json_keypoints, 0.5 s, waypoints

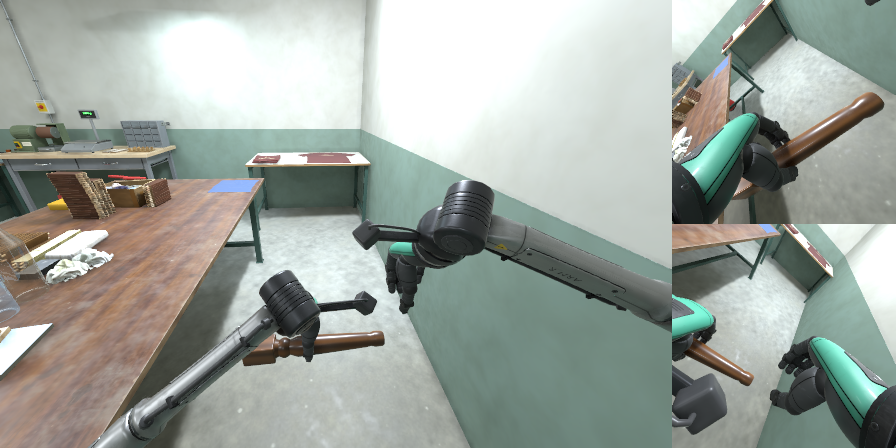R 474 -152 271, 0 0 -100, 100 0 0, 34, tips 15 22 124, 21 71 125, 4 71 125, -12 72 122, -28 74 109. L 486 11 153, -1 -1 -100, -100 -1 1, 29, tips 15 -22 124, 24 -66 125, 6 -67 125, -10 -43 56, -22 -42 51. Base. Head -5 20. Camera 132 -8 572, 90 -8 -42, -9 -100 1
{"right": {"points": [473.5, -152.1, 390.5, 446.7, -152.3, 270.5, 500.5, -152.3, 270.5], "thumb": [15.1, 22.3, 124.5], "index": [20.9, 71.3, 125.2], "middle": [4.1, 71.0, 125.4], "ring": [-12.4, 71.7, 121.7], "little": [-27.6, 74.1, 109.4]}, "left": {"points": [487.2, 11.9, 273.3, 461.2, 11.1, 153.5, 510.7, 11.5, 153.0], "thumb": [15.2, -22.1, 124.5], "index": [23.8, -65.9, 125.3], "middle": [5.6, -67.2, 125.3], "ring": [-10.3, -43.1, 56.0], "little": [-22.0, -41.7, 51.1]}, "base": [0.0, 0.0, 0.000], "head": [-0.087, 0.350]}

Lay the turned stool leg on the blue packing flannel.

{"right": {"points": [472.9, -152.1, 390.9, 446.1, -152.3, 270.9, 500.0, -152.3, 271.0], "thumb": [15.1, 22.0, 124.5], "index": [20.9, 70.6, 125.6], "middle": [4.1, 70.1, 124.9], "ring": [-12.5, 71.7, 121.8], "little": [-27.6, 74.0, 109.4]}, "left": {"points": [486.7, 11.9, 274.1, 468.3, 11.2, 154.3, 502.8, 11.5, 154.0], "thumb": [17.9, -50.4, 116.2], "index": [21.7, -50.1, 120.3], "middle": [5.1, -55.3, 120.9], "ring": [-10.5, -43.4, 55.9], "little": [-21.2, -40.8, 51.7]}, "base": [20.4, 0.0, 0.000]}
